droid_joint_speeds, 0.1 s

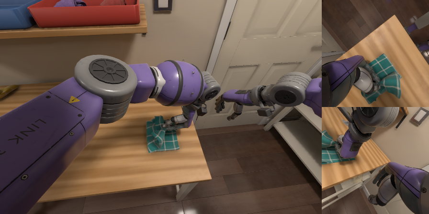R joints 123 79 -120 114 76 -33 10, 465 -295 902, 0 0 -100, 87 50 0, 34, tips 15 23 124, 21 71 125, 4 72 125, -12 71 121. L joints 109 -18 -115 54 92 -89 -17, 446 -60 868, 0 86 -51, 0 51 86, 0, tips 14 -35 124, 20 -49 125, 6 -48 125, -12 -47 121. Torso joints 439. Base. Head -6 49. Camera 161 -8 1320, 66 -7 -75, -10 -99 0

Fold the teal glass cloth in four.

[0.00, 0.00, 0.00, 0.00, 0.00, -0.01, 0.01, 0.65, 0.000, 0.000, 0.000, 0.000, 0.000, 0.000, 0.000, 0.000, 0.000, 0.000, 0.000, 0.000, -0.24, 0.06, 0.32, -0.08, -0.38, -0.08, -0.04, 1.00, 0.000, 0.000, 0.000, 0.000, 0.000, 0.000, 0.000, 0.000, 0.000, 0.000, 0.000, 0.000, -0.001, 0.000, 0.000, 0.00, 0.00, 0.00]
